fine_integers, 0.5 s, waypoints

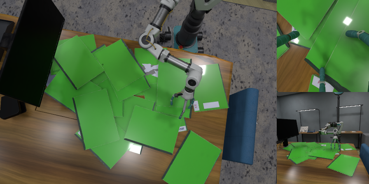R 751 -166 37, 46 -11 -88, -86 16 -48, 124, tips 0 -69 200, 60 33 200, -60 32 200. Base. Camera 983 -459 1418, -25 0 -97, -1 100 1
75073,-16556,3712,-17751,21471,-5586,12438,0,-6935,19967,6005,3271,19950,-5983,3239,19977,0,0,0

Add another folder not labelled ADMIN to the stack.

66469,-14817,3574,-17802,21512,-5511,12790,0,-6904,19958,6002,3665,19950,-6081,3648,19877,7,-22,0
